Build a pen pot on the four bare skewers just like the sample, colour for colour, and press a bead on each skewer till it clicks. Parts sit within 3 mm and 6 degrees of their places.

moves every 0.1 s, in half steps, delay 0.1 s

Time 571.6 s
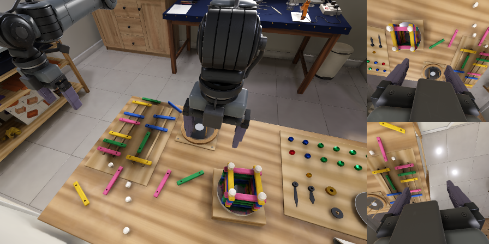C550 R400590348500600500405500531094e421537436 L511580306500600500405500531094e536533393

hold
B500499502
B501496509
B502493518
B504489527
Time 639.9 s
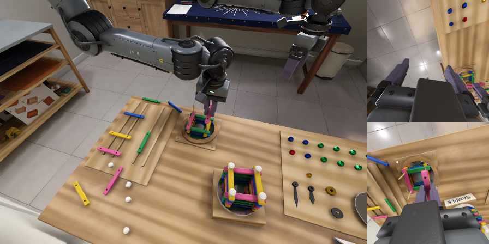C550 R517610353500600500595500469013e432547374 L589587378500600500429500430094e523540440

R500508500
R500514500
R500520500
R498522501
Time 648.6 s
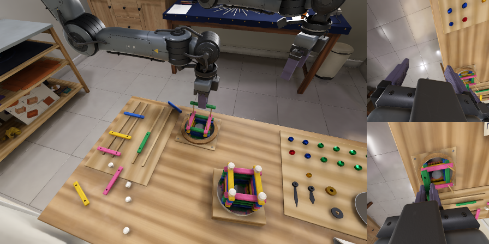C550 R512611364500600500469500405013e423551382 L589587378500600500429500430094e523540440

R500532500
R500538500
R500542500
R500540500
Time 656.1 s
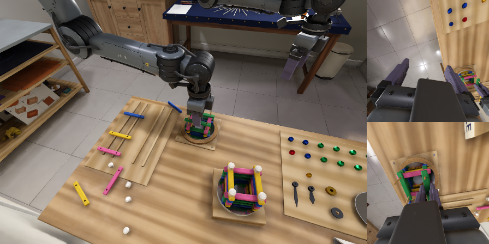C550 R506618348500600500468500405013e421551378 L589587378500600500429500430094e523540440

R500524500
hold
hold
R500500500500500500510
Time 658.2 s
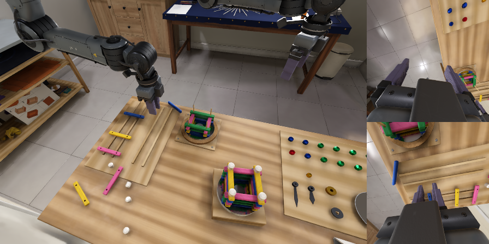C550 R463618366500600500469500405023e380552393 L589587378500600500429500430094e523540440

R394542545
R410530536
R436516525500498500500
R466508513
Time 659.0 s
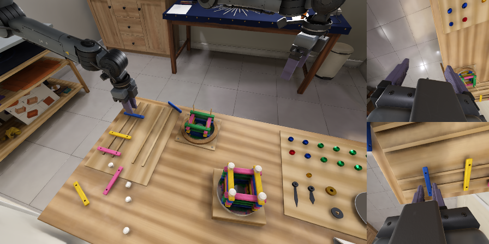C550 R439626376500600500469500405023e356542397 L589587378500600500429500430094e523540440

R500516500
R500530500
R500536500
R500534500
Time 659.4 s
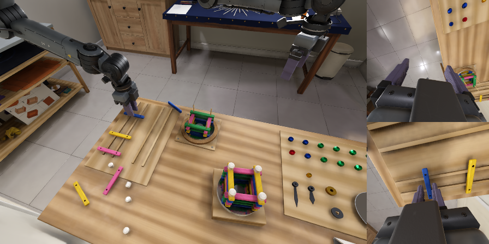C550 R439631376500600500469500405023e357542396 L589587378500600500429500430094e523540440

R500520500
hold
hold
R500500500500500500487
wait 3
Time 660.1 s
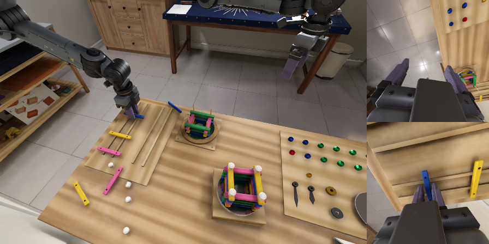C550 R439635376500600500469500405023e358543396 L589587378500600500429500430094e523540440

hold
hold
hold
R500500500500500500497
R500500500500500500497
R500500500500500500497
R500500500500500500506
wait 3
R512488497500492500500
R527474493500482500500
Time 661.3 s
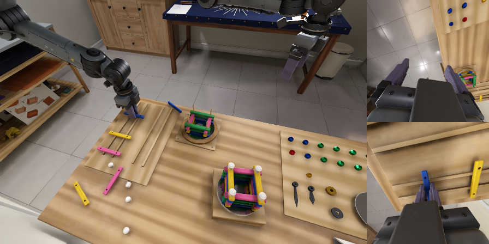C550 R439635376500600500469500405013e358543396 L589587378500600500429500430094e523540440

R550464485500466500500
R570460482500450500500
R581458479501442502500
R585460478502440501500
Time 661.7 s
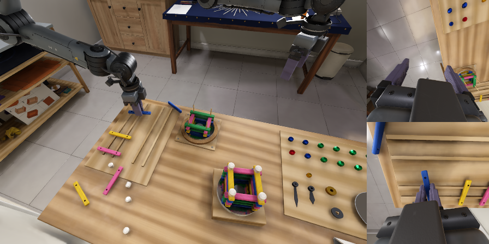C550 R449627373500600500494500400013e364547392 L588587378500600500429500430094e523540440

R587462477502440499500
R585462478500438500500
R585464476500438500500
R585468476500440500500
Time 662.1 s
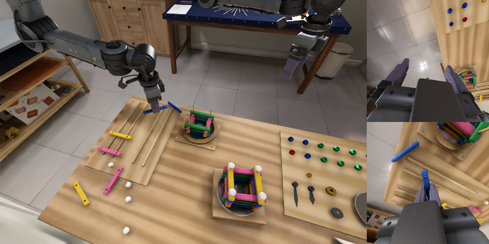C550 R468618368500600500541500409013e383553392 L589587378500600500429500430094e523540440

R585470478500440500500
R585470478500440500500
R585474476500440500500
R579482477499442498500
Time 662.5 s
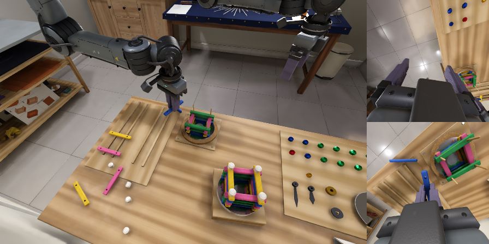C550 R487612363500600500578501438013e404555389 L589587378500600500429500430094e523540440

R560494484499458498500
R535506491500476500500
R515506496500488500500
R504502499
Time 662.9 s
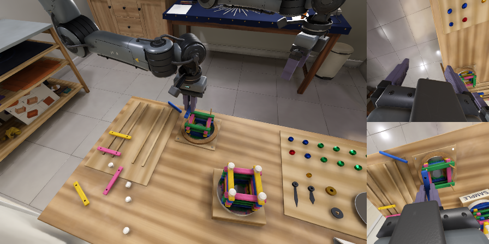C550 R501610359500600500594500466013e418553383 L589586378500600500429500430094e523540440

hold
hold
hold
R500504500
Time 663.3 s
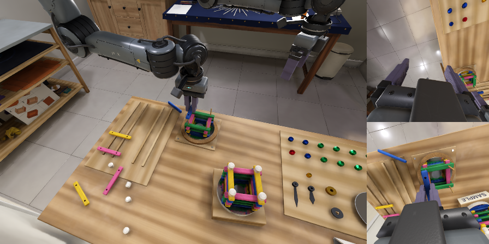C550 R501610359500600500595500468013e418553382 L589587378500600500429500430094e523540440

R501508502
R501514502
R500520500
R499526498
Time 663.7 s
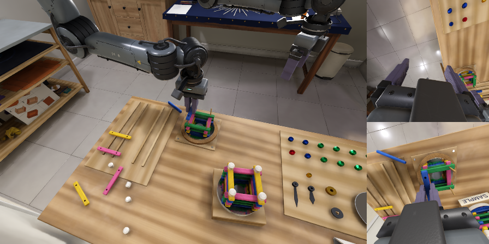C550 R501613359500600500595500468013e418553381 L589587378500600500429500430094e523540440

R499530498
R500532500
R500530500
R500518500
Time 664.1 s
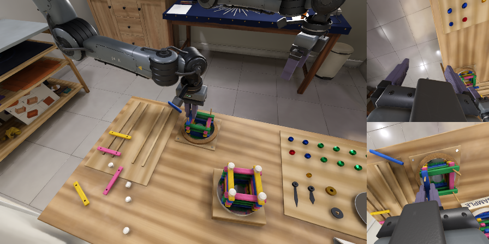C550 R501620359499600500595500468013e417552377 L589587378500600500429500430094e523540440

hold
hold
R498500501500500500510
hold
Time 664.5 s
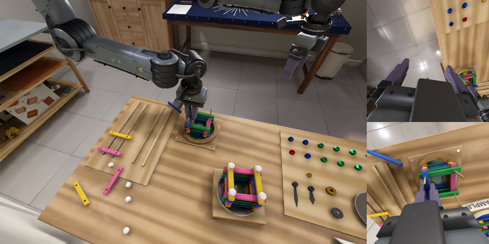C550 R501621359500600500595500468013e417552376 L589587378500600500429500430094e523540440

hold
hold
R502496499
R502476499
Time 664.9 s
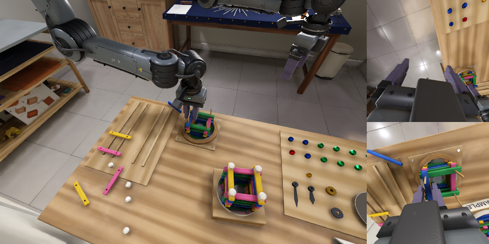C550 R501621359500600500595500468023e417552376 L589587378500600500429500430094e523540440

R501456502
R496450507502510499500
R490454515502526499500
R484466527502548499500
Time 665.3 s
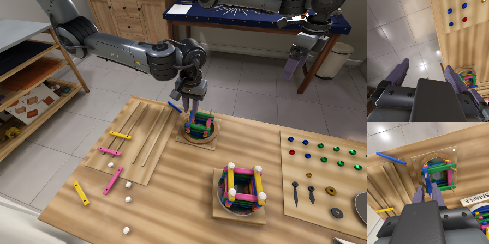C550 R501612360501600501593500462023e417553381 L589587378500600500429500430094e523540440

R479478537502564499500
R476488542503572497500
R476496542503574497500
R475502540503572497500
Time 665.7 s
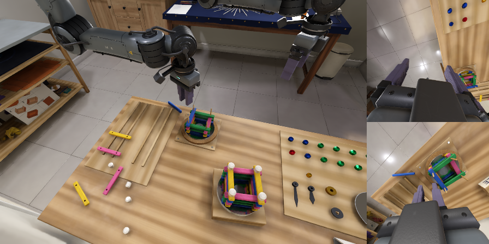C550 R496607368503600502563500422023e410554390 L589587378500600500429500430094e523540440

R477506539501572496500
R475512540501574496500
R475516540501574496500
R475518540501572496500
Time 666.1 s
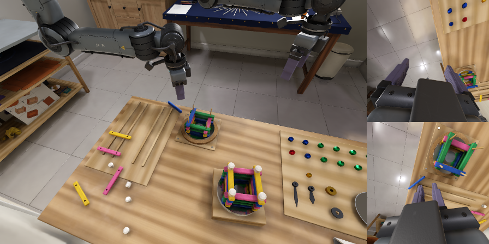C550 R490609377507600501511500401023e399555390 L589587378500600500429500430094e523540440

R475522540501572496500
R475528540499574496500
R475534538499574496500
R474542536499572496500
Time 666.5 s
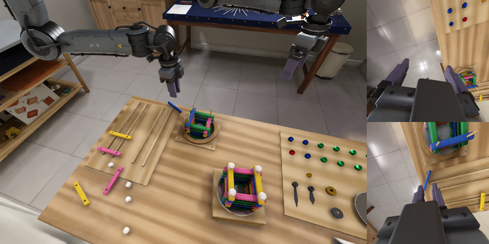C550 R485614386509599495456500410023e390554382 L589587378500600500429500430094e523540440

R476550535497566497500
R484548525498546499500
R491542513499526498500
R498524507499512498500
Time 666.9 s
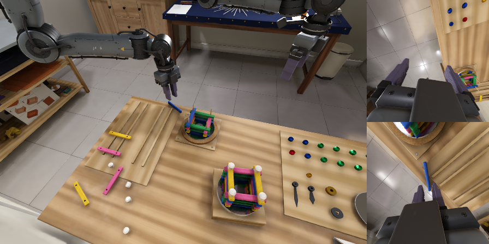C550 R480625392508599490423500436023e390554377 L589587378500600500429500430094e523540440

R499508502
hold
hold
R498506501505496503500
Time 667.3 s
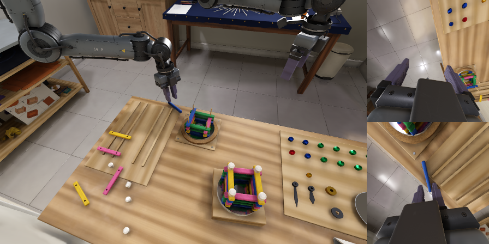C550 R480627393508599489421500439023e390554378 L589587378500600500429500430094e523540440

R496516501505494505500
R497528503503494503500
R500534500
R500532500
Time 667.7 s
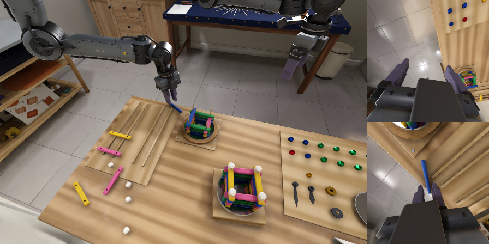C550 R480632393506600492423500436023e390554382 L589587378500600500429500430094e523540440

R500524500
R500514500502500499500
hold
hold
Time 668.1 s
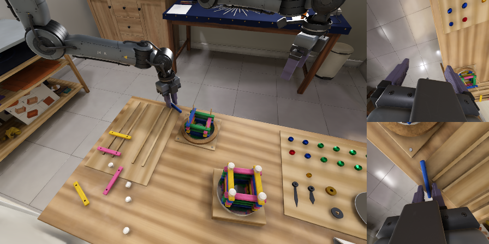C550 R480636393506600493423500436023e391554384 L589587378500600500429500430094e523540440

R500498500500500500477
hold
R500500500
hold
hold
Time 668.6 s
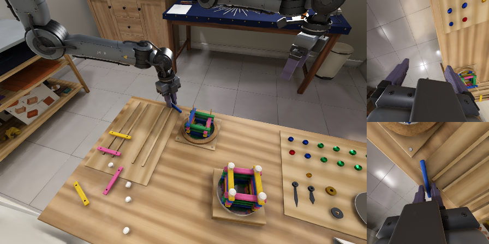C550 R479636393506600493423500436012e391554384 L589587378500600500429500430094e523540440

hold
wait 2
R499482498498496501500
R498462492497486503500
R493450481494466508500
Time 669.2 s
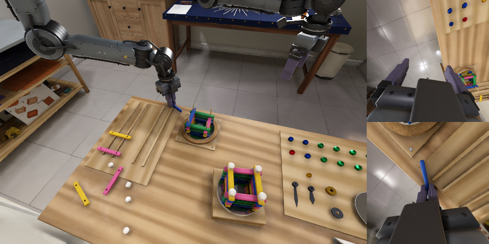C550 R480634393506600493424500435008e391554383 L589587378500600500429500430094e523540440

R490446476489446513500
R488450470485434512500
R487460468484432510500
R487472468484432510500
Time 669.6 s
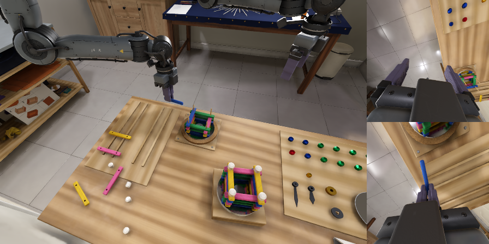C550 R478623388503599486453489412008e390553372 L589587378500600500429500430094e523540440

R492478469481432507500
R494482469480432503500
R493488467482432501500
R494492469481432499500
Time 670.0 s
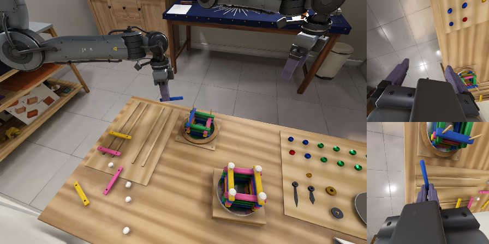C550 R475617381508596474505474404008e390549356 L589587378500600500429500430094e523540440

R497494472481432497500
R497498474484432494500
R496502476485432491500e551420396
R495508474487432489500e549420413
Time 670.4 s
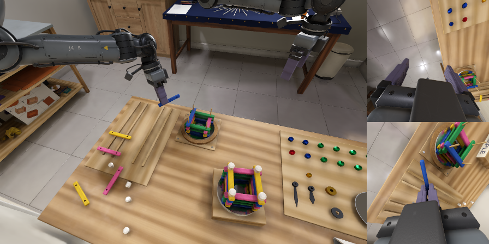C550 R475616374527591469551460424008e396537334 L589587378500600500429500430094e523540440

R494510477488432487500e542426433
R492512477490432484500e511446456
R494514477489430482500e465470476
R493518481491430482500e431484489
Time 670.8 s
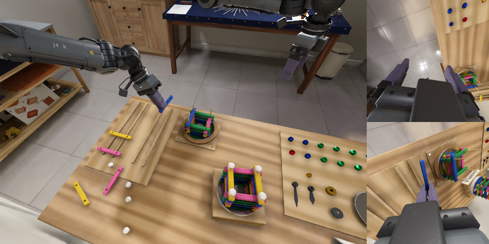C550 R474618369549585481577447463008e404521319 L589586378500600500429500430094e523540440

R492524484495430481500e425488497
R492532484499430480500e446488498
R490538486501434481500e474492496
R491540490503450487500e498502501
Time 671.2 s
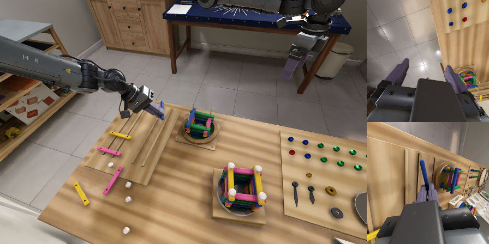C550 R472623365565576508575435509008e391518317 L588587378500600500429500430094e523539440

R494538493502470493500e512510505
R498530499501486498500e514512507
R499522502502496499512
R498512501500500500500
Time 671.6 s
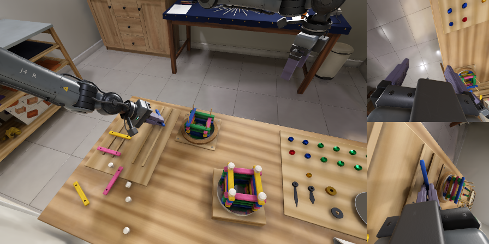C550 R471631363566571526566429527008e392519318 L589587378500600500429500430094e523540440

R500504500
hold
hold
hold
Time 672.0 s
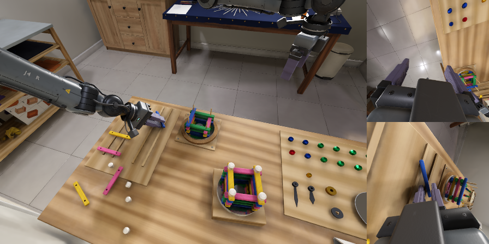C550 R471633363566571526565429527020e392520318 L589587378500600500429500430094e523540440

hold
R493492496
R484482494
R482482494498500507500
